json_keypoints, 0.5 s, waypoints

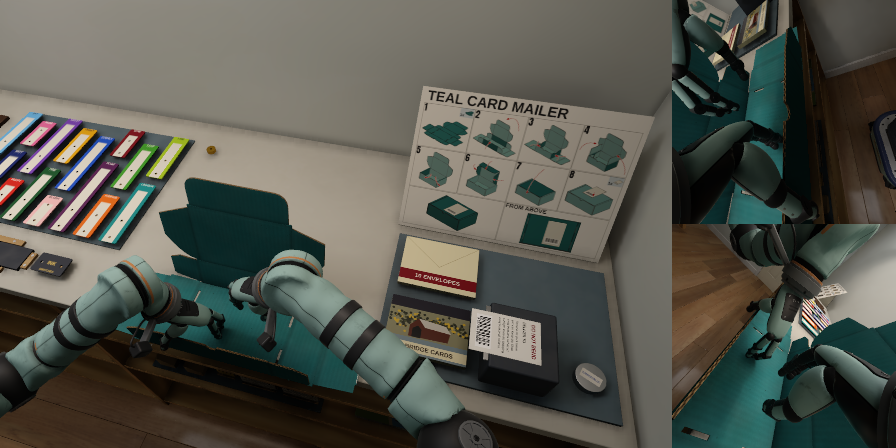R 477 -52 921, 5 1 -100, 25 97 2, 41, tips 14 20 105, 17 70 108, 3 76 106. L 415 56 872, -22 27 -94, -62 70 35, 81, tips 13 6 103, 18 -88 104, 3 -89 105. Base. Camera 181 -302 1617, 59 19 -79, 27 -96 -2
{"right": {"points": [471.4, -52.8, 1041.0, 469.3, -81.4, 920.6, 484.8, -22.9, 921.7], "thumb": [13.7, 19.6, 104.7], "index": [17.2, 69.9, 107.6], "middle": [3.4, 75.7, 105.7]}, "left": {"points": [440.7, 23.2, 984.2, 383.3, 91.0, 889.1, 445.9, 20.4, 854.2], "thumb": [13.2, 6.4, 102.9], "index": [18.0, -88.5, 104.5], "middle": [3.1, -88.9, 105.2]}, "base": [0.0, 0.0, 0.000]}

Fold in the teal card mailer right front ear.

{"right": {"points": [399.7, -179.5, 1055.8, 392.8, -209.4, 932.0, 410.7, -125.3, 940.9], "thumb": [12.2, -0.3, 104.2], "index": [17.9, 78.5, 104.9], "middle": [3.4, 78.4, 105.6]}, "left": {"points": [443.5, 23.3, 973.5, 383.4, 92.6, 881.2, 444.8, 22.3, 843.4], "thumb": [12.2, 6.2, 102.9], "index": [18.2, -89.4, 103.5], "middle": [-0.4, -102.7, 102.5]}, "base": [0.0, 0.5, 0.000]}
